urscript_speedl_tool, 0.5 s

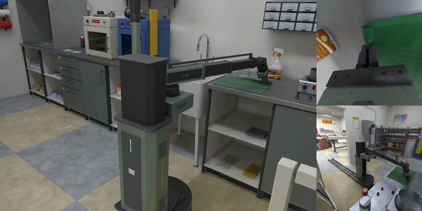R 868 566 2048, 39 89 23, -58 43 -69, 5. Base. Camera 1485, 0 36 93, 100 -1 0

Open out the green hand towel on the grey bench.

speedl(in_tool([-0.001, 0.006, 0.009, 0.00, 0.00, 0.00]), a=5)
rq_move(241)
set_base([0.000, 0.000, 0.000])
